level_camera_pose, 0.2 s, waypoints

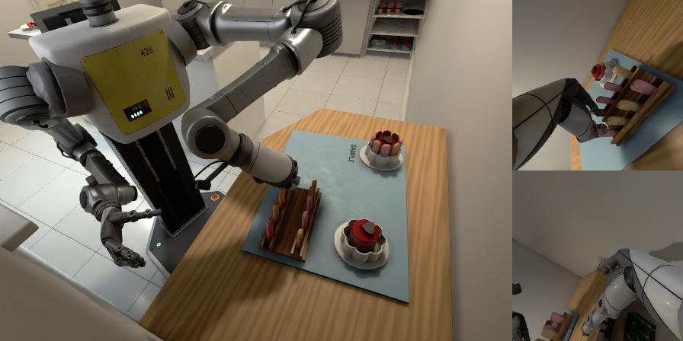R -310 515 310, 99 -4 -12, -11 6 -99, 104, tips 9 -10 133, 25 112 135, 7 113 135, -11 113 131. L 19 458 387, 20 88 43, -91 0 41, 9, tips 16 -32 134, 17 -68 135, 7 -47 80, -11 -43 71. Base. Camera 1420, -7 72 69, 100 9 0
R422629328599496488489506401104t500500500i500500500m500500500r500500500 L505615347520588543409500541009t500500500i500500500m500500500r500500500 B500500500

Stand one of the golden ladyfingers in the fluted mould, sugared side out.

L504617347517588544407500536009i499499501m500500501
